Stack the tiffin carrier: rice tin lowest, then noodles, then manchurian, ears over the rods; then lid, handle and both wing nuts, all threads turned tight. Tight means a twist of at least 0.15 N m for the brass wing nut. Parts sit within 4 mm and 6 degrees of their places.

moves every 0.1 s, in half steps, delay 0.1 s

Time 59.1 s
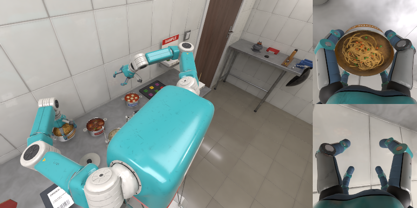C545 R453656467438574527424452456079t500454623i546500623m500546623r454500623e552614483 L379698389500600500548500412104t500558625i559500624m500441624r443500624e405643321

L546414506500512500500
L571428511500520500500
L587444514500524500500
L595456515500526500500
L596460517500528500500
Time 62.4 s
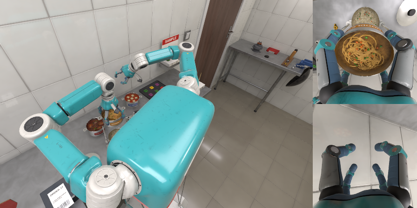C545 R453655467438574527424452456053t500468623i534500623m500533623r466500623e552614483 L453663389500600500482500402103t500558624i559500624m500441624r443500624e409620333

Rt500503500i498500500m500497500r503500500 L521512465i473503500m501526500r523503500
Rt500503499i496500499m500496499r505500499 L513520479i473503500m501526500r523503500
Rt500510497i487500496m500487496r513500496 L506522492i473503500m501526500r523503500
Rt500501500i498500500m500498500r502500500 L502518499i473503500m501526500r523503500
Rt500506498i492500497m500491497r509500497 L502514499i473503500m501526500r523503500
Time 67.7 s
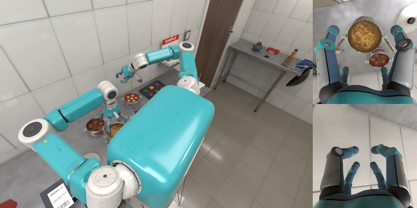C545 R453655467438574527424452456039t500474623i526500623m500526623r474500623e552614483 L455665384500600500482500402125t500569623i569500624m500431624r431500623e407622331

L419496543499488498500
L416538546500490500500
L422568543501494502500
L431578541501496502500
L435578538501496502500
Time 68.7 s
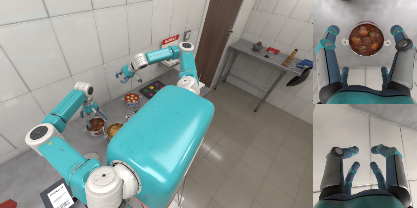C545 R453655467438574527424452456039t500474623i526500623m500526623r474500623e552614483 L420686403500600500494500400125t500569623i569500624m500431624r431500623e409632332

hold
hold
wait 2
L503496500
L504496502
hold
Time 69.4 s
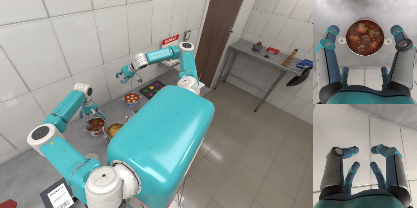C545 R453655467438574527424452456039t500474623i526500623m500526623r474500623e552614483 L419688404500600500494500400125t500569623i569500624m500431624r431500623e409633332

hold
hold
L502512496
L502530493
L501544492500502500500
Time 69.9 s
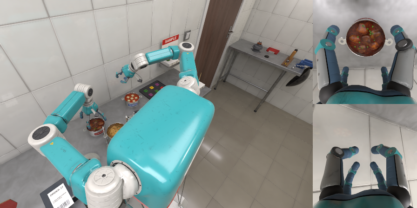C545 R453655467438574527424452456039t500474623i526500623m500526623r474500623e552614483 L419690404500600500494500400125t500569623i569500624m500431624r431500623e409633332

L501548492e501520494
L502550493500502500500
L500546497
L502538499
L502526499
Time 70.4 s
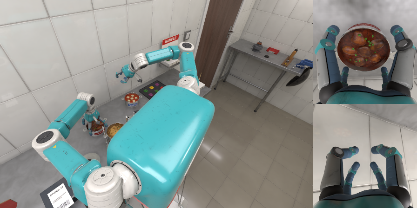C545 R453655467438574527424452456039t500474623i526500623m500526623r474500623e552614483 L419703403500600500492500400125t500569623i569500624m500431624r431500623e410640331

L502512499
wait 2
Lt500495500i497500499m500503499r504500500
Lt500487500i489500499m500511499r512500500
Li489500500r512500500
Lt500491500i489500500m500511500r511500500
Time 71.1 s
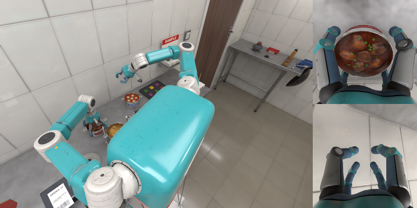C545 R453655467438574527424452456039t500474623i526500623m500526623r474500623e552614483 L419706403500600500492500400115t500564623i565500623m500435623r435500623e411642331

Li501500500m500499500r504500500
Lt500501501i490500501m500510502r508500501
Lt500494502i479500501m500521501r519500501
Lt500487502i470500500m500531500r527500500
Lt500486501m500528499
L502494499r526500499
L502490499
L502476499500500500500
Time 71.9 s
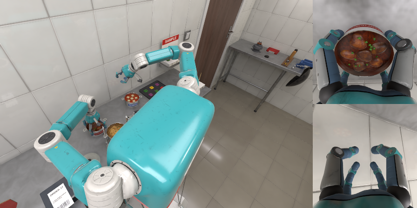C545 R453655467438574527424452456039t500474623i526500623m500526623r474500623e552614483 L419706403500600500492500400103t500558624i559500623m500441623r443500623e411642331

L503458500
L504436499
L509416498
L520404496500502500500
L539404494500504500500
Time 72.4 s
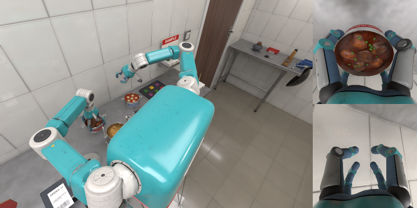C545 R453655467438574527424452456039t500474623i526500623m500526623r474500623e552614483 L419694403500600500492500400103t500558624i559500623m500441623r443500623e409636331

L556414493500506500500e499454508
L569422493500508500500
L575426490500508500500
L577430486500508500500
L572442480499506498500
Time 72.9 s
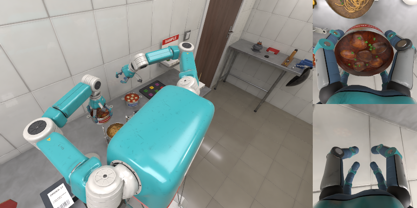C545 R453655467438574527424452456039t500474623i526500623m500526623r474500623e552614483 L434672401500600500486500401103t500558624i559500623m500441623r443500623e409624334

L562456472499504498500
L547476466
L530490467500502500500
L515498480
hold
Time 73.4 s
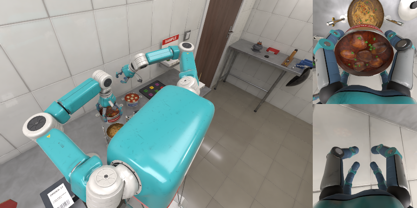C545 R453655467438574527424452456039t500474623i526500623m500526623r474500623e552614483 L449663394500600500483500402103t500558624i559500623m500441623r443500623e410621335

L502496499i472501500m501528500r526501499
Li472501500m501528500r526501499
L502496496i472501500m501528500r526501499
L508496488i472501499m501528499r526501499
L515496477i472502499m501528499r526502499
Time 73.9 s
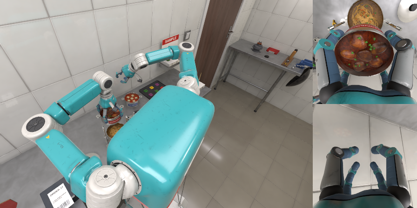C545 R453655467438574527424452456039t500474623i526500623m500526623r474500623e552614483 L450663393500600500482500402103t500558624i559500623m500441623r443500623e410621334

L520496468500498500500i472502499m501528499r526502499
L524498463i472502499m501528499r526502499
L525506464i472502499m501528499r526502499
L520512471i472502499m501528499r526502499
L512518483i472502499m501528499r526502499
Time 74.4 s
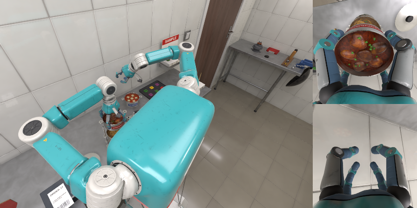C545 R453655467438574527424452456039t500474623i526500623m500526623r474500623e552614483 L455665385500600500483500401103t500558624i559500623m500441623r443500623e408622332

L505522493i472502499m501528499r526502499
L503518497i472502499m501528499r526502499
L502512499i472502499m501528499r526502499
L502510499i472502499m501528499r526502499
L502510499i472502499m501528499r526502499
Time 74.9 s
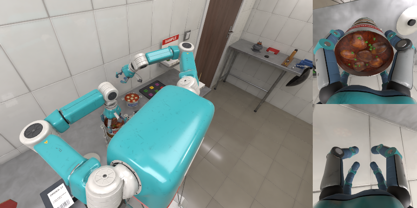C545 R453655467438574527424452456039t500474623i526500623m500526623r474500623e552614483 L456670384500600500483500401103t500558624i559500623m500441623r443500623e407626331

L502508499i472502499m502528499r527502499
L502506499i472502499m502528499r527502499
Li472502499m502528499r527502499
Li472503499m502528499r526503499
Li472503499m502528499r526503499
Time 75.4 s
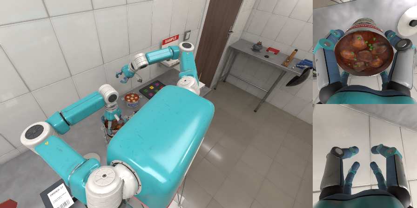C545 R453655467438574527424452456039t500474623i526500623m500526623r474500623e552614483 L456673383500600500483500401103t500558624i559500623m500441623r443500623e407628330

Li472503499m502528499r527503499
L502498499i472503499m502528499r527503499
L501512502i472503499m502528499r527503499
L501526502i472503499m502528499r527503499
L502528499i472503499m502528499r527503499
L502522499i471503499m502528499r527503499
L502510499i471503499m502528499r527503499
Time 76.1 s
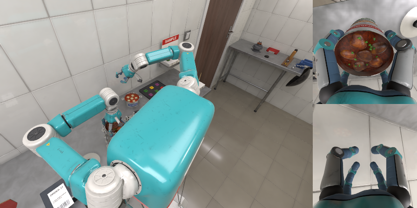C545 R453655467438574527424452456039t500474623i526500623m500526623r474500623e552614483 L456679384500600500483500401103t500558624i559500623m500441623r443500623e408631330

Li471503499m502528499r527503499
L502500499i472503499m502528499r527503499
Li472503499m502528499r527503499
L502496499500500500500i471503499m502528499r527503499
Li471503499m502528499r527503499
Li471504499m502528499r527504499
Li471504499m502528499r527504499
L502496499i471504499m502527499r527504499
Li471504499m502527499r527504499
Li471504499m502527499r527504499
Li471504499m502527499r527504499
Lt500488501i473503500m502526500r525503500
L502498499t500494501i487502501m501513501r512502501
Lt500501500i501500500m500499500r499500500
Lt500502500i502500500m500498500r499500500
Lt500503500i503500500m500498500r497500500
Lt500503500i503500500m500497500r497500500
Lt500508500i508500500m500492500r490500500
Lt500508499i506500500m500493500
hold
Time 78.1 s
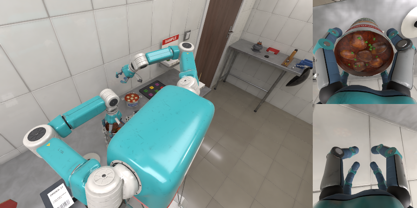C545 R453655467438574527424452456039t500474623i526500623m500526623r474500623e552614483 L456680384500600500483500401115t500563624i565500623m500435623r437500624e408632330

Li501500500
hold
hold
hold
L502484499
L502464499498500501500
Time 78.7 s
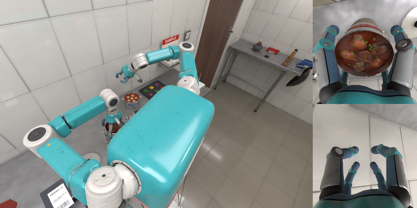C545 R453655467438574527424452456039t500474623i526500623m500526623r474500623e552614483 L456680384500600500483500401126t500570623i569500623m500430623r431500623e408632330

L502444499
L503430500
L502432499e501452504
L502440499e498444501
Re499500498 L502458499e499452498
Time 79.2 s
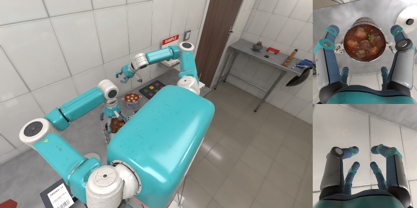C545 R453655467438574527424452456039t500474623i526500623m500526623r474500623e552613483 L456666384500600499483499401126t500570623i569500623m500430623r431500623e408623331

L502482499
hold
hold
hold
hold
